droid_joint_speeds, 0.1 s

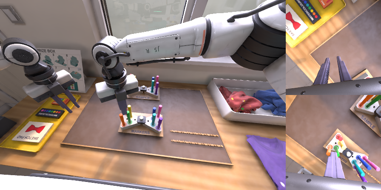R joints 110 -8 -102 83 -68 78 56, 376 113 169, 0 0 -100, 50 -87 0, 0. L joints 122 75 -120 117 98 -88 -80, 379 360 159, 0 0 -100, 87 -50 0, 25. Torso joints 319. Base. Camera 149 8 527, 68 6 -73, 10 -100 0

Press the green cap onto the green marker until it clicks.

[-0.05, 0.03, -0.06, 0.03, -0.06, -0.06, 0.00, 1.00, 0.01, 0.02, 0.00, 0.02, -0.01, 0.00, 0.00, 0.81, 0.001, 0.000, 0.000, 0.00]
